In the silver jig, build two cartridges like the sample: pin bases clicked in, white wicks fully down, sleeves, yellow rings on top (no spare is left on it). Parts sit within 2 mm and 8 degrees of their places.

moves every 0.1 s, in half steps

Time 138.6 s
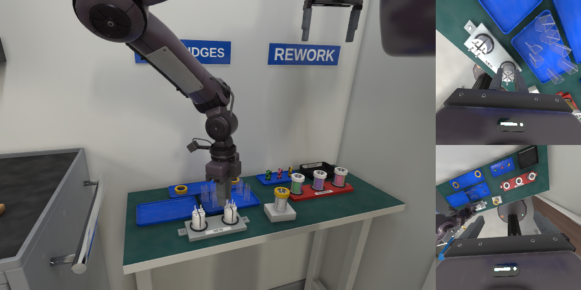C520 R572489422500600500600500508110e630389370 L507594392506600498545500589025e464481347

L503500499500500500507
hold
hold
hold
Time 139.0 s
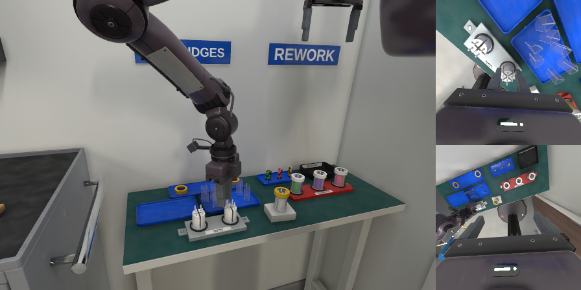C520 R572489421500600500600500508110e630389370 L507594392506600497545500589032e465481347

hold
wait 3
L496478499
L492460504500502500500
L488462511499514502500
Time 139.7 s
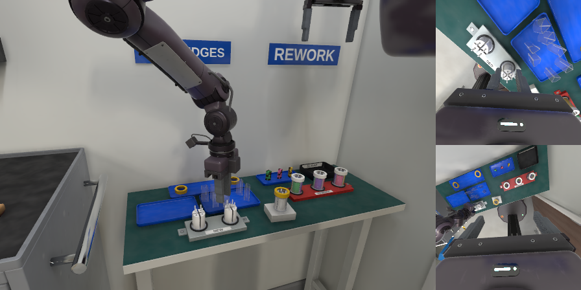C520 R572489422500600500600500508110e630389370 L506590393506600498546499589032e463479346

L486472517501528503500
L485484522501544503500
L481492528501558503500
L482496532501564503500
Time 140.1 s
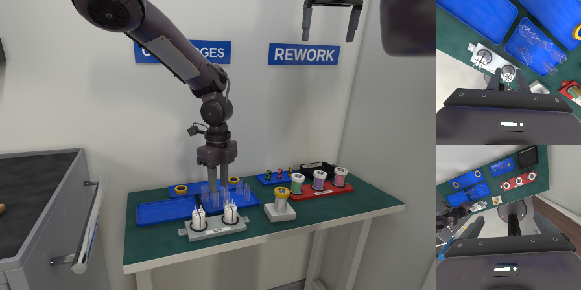C520 R572489421500600500600500508110e630389370 L502586398503600497572500570032e464477348

L480498531501566503500
L480498531502566501500
L480498531504566501500
L482498532504566501500
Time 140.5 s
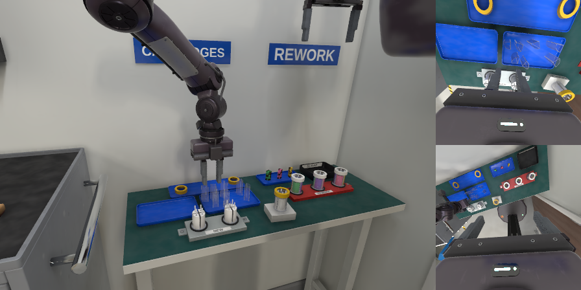C520 R572489422500600500600500508110e630389370 L497586405501600497597500526032e465477352

L484500533504564501500e509492526
L483502528504564501500
L486506525502562501500
L490518520502546501500
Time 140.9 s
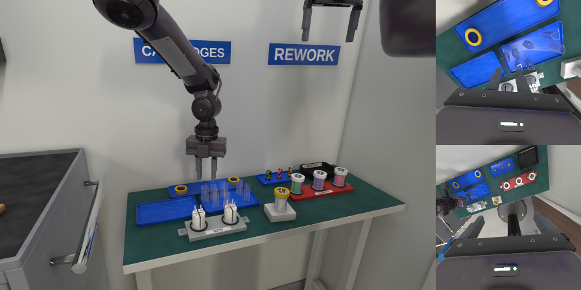C520 R572489422500600500600500508110e630389369 L493587412500600499597500477032e467476357

L491526516503528499500
L495526509
L497520501500502500500
L503512497
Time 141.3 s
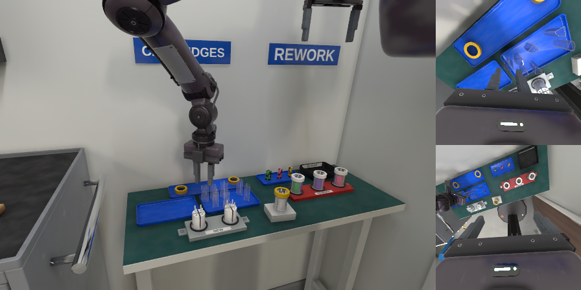C520 R572489422500600500600500508110e630389369 L491593415500600500594500465032e469478360

L503502497
hold
hold
hold
L501506498
